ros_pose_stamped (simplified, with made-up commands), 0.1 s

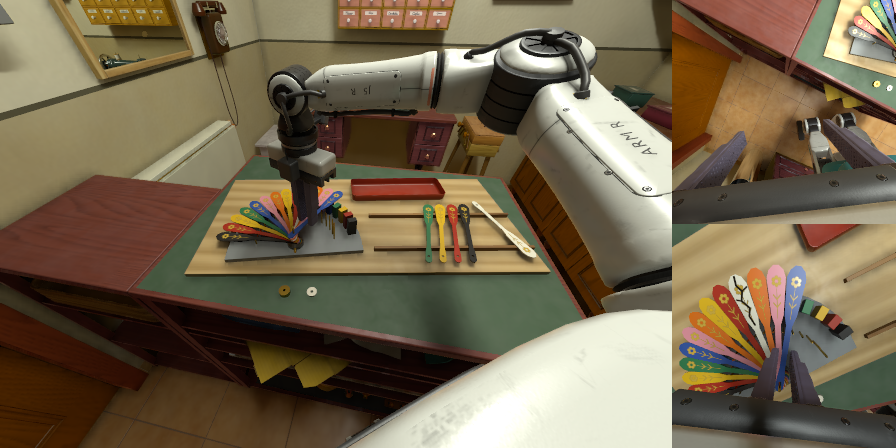R 532 -134 72, 0 0 -100, -85 -52 0, 18. L 382 308 290, 0 0 -100, 0 -100 0, 128. Base. Head -24 44. Camera 145 -33 431, 66 -29 -69, -41 -91 0
right_pose: {position: {x: 0.5325, y: -0.1339, z: 0.0721}, orientation: {x: 0.872, y: -0.489, z: -0.001, w: 0.001}}
right_gripper: {position: 0.0185}
left_pose: {position: {x: 0.3817, y: 0.3084, z: 0.2905}, orientation: {x: 1.000, y: 0.000, z: 0.000, w: 0.000}}
left_gripper: {position: 0.1280}
base: {forward: 0.0000, left: 0.0000, turn_left: 0.000}
head: {pan: -0.417, tilt: 0.768}

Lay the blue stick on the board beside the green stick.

right_pose: {position: {x: 0.5326, y: -0.1339, z: 0.0724}, orientation: {x: 0.872, y: -0.490, z: -0.001, w: 0.001}}
right_gripper: {position: 0.0005}
base: {forward: 0.0000, left: 0.0001, turn_left: 0.000}
head: {pan: -0.415, tilt: 0.767}
